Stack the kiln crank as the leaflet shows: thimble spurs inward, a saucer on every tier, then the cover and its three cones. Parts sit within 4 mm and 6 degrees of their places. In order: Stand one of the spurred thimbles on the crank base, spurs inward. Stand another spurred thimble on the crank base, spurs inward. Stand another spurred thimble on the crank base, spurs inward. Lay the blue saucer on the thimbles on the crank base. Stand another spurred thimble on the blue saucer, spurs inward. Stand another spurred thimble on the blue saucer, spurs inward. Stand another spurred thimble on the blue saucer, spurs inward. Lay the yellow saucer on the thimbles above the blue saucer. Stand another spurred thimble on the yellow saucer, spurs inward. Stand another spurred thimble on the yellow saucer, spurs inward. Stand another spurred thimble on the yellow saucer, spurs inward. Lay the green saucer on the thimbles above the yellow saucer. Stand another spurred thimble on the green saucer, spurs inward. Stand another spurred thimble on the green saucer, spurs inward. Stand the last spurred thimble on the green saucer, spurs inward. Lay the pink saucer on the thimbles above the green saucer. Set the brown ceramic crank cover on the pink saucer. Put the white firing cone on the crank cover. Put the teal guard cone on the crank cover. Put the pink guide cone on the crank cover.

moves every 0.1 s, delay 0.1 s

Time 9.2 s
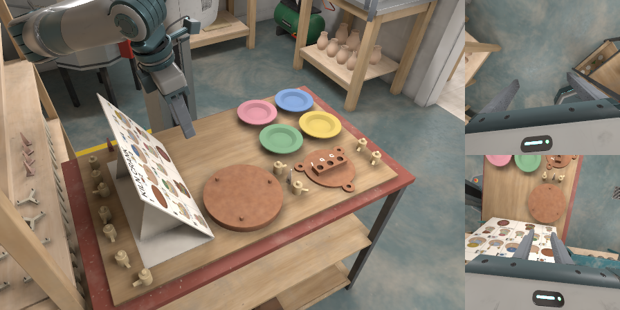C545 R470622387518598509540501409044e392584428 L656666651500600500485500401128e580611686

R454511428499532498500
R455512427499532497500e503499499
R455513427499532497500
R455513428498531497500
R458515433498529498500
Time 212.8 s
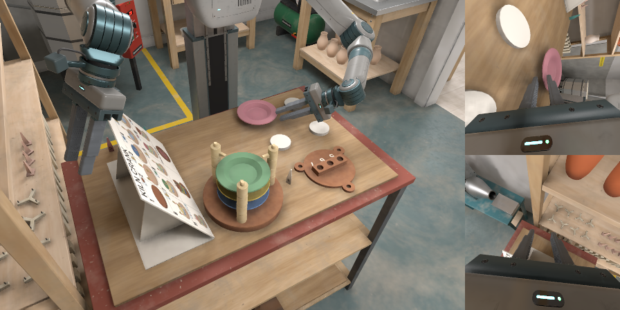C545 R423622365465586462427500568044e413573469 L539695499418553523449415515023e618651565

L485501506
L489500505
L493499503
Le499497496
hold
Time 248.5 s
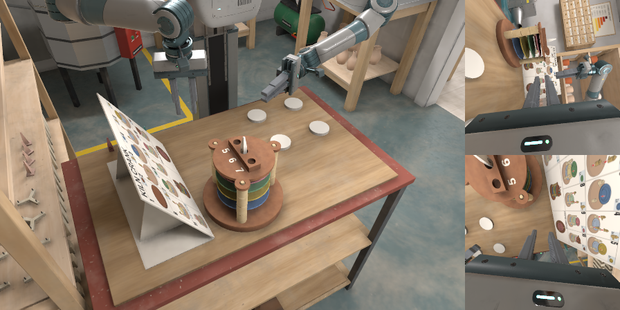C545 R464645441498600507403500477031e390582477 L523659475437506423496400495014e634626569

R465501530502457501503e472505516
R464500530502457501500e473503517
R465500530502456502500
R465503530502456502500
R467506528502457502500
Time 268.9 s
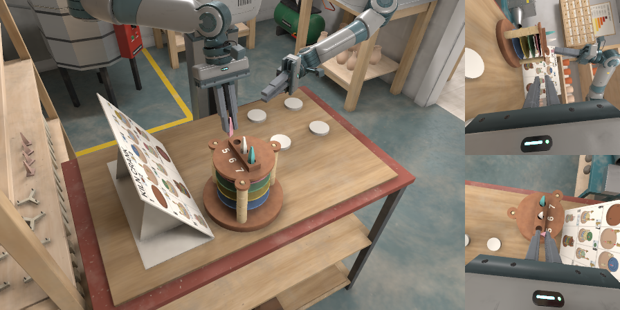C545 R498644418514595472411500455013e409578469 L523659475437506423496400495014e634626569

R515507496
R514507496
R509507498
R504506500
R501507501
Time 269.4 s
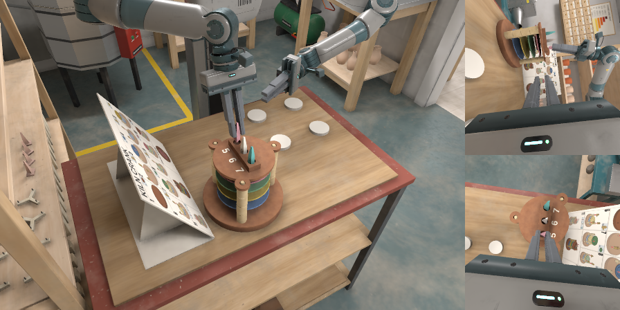C545 R502647416514595473411500455013e414580468 L523659475437506423496400495014e634626569

R500507502
R500508502
R500507501
R500505501
hold
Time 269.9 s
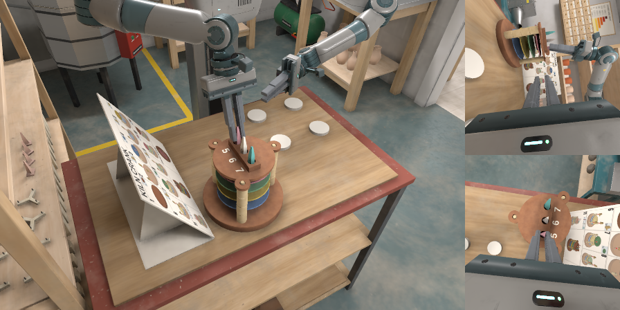C545 R502650416514595473411501455013e414581467 L523659475437506423496400495014e634626569

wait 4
R499500501
hold
hold
R500501502500500500512
hold
hold
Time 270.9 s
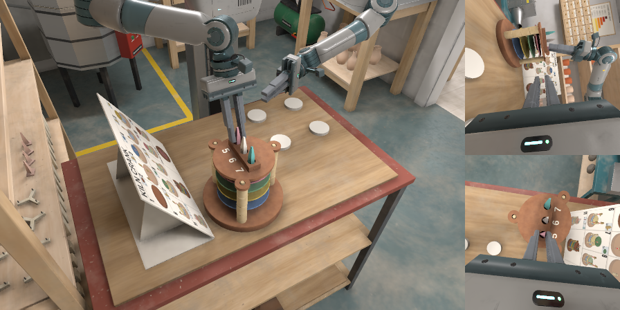C545 R502651417515595473411501455025e413582467 L523659475437506423496400495014e634626569

R500498501
R500493501
R500483501
R500472501
R500461501
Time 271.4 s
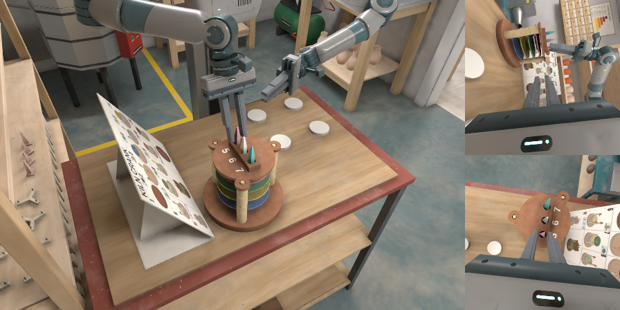C545 R502647416515595473411501455025e413580468 L523659475437506423496400495014e634626569

R496456501500500500505e501479504
R486457500
R470464498500500500512
R452473496
R438483495500500500512
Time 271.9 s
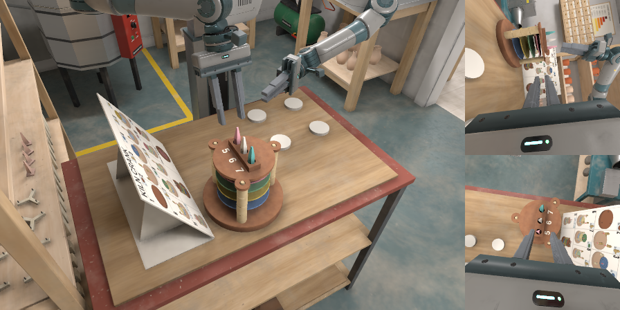C545 R495632415515595473411501454042e407574471 L523659475437506423496400495014e634626569

R429490494
R426495493500500500512
R426498494e452510522
R426502494500500501504e453512524
R427506494e457512524
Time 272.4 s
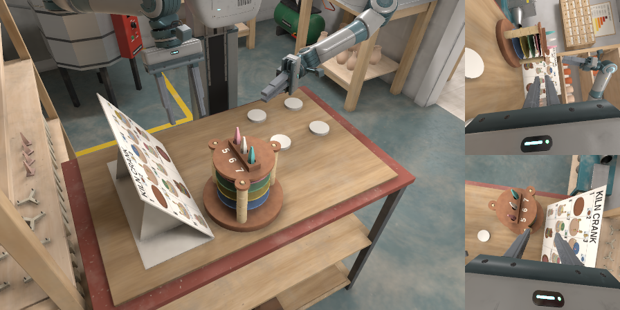C545 R466630412515595473411501454070e386577479 L523659475437506423496400495014e634626569

R436508495
R451507497
R469505498
R484502500
hold
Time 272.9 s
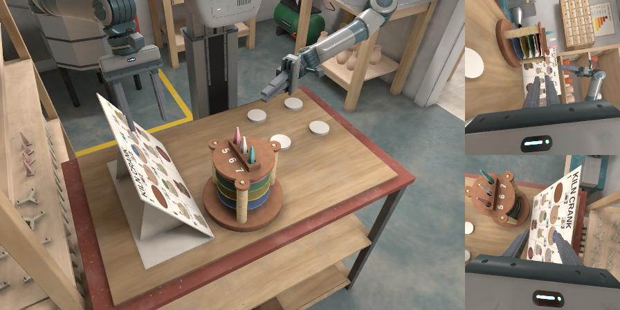C545 R447633410515595473411501454070e375582486 L523659475437506423496400495014e634627569

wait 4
R501498502
hold
R501497502
hold
hold
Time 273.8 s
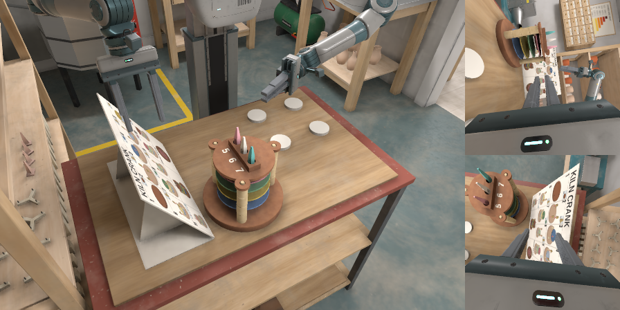C545 R446633410514595473411500454070e375582486 L523659475437506423496400495014e634627569

hold
L500499501500500500540
L500499501500500500540
L500499501500500500540
L501499502500500500516
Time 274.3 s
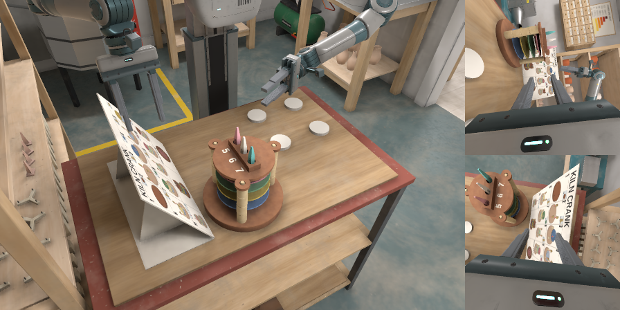C545 R446633410514595473411500454070e375582486 L523659475437506423496400495054e634626569

hold
hold
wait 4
L501499502
L502499502
hold
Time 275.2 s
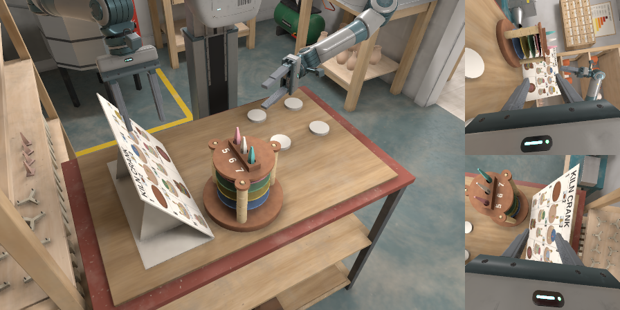C545 R446633410514595473411500454070e375582486 L523659475437506423496400495070e634626570

hold
hold
hold
hold
hold
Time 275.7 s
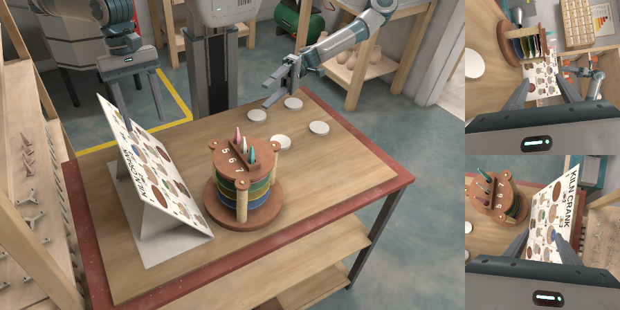C545 R446633410514595473411500454070e375582486 L524659475437506423496400495070e634626570

hold
hold
hold
hold
hold
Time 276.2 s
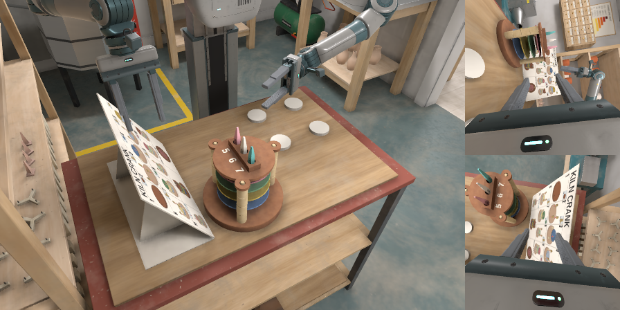C545 R446633410514595473411500454070e375582486 L524659475437506423496400495070e634626570

done
